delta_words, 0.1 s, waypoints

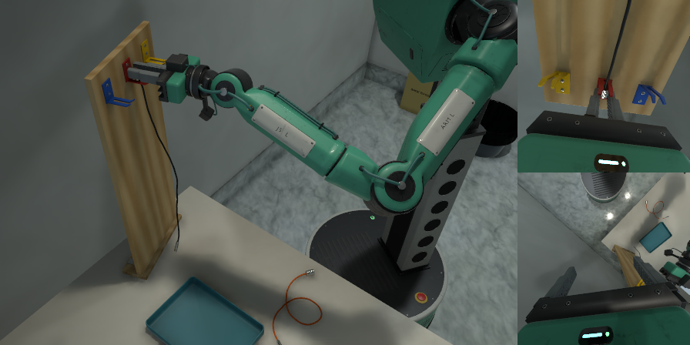R -85 439 1119, 0 100 0, 29 0 -96, 110. L -242 559 874, -95 1 30, -30 -1 -95, 14. Camera 1163, 1 70 72, 100 -2 0

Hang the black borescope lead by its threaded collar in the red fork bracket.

R right 0 L down 3 ccw 1 close 14
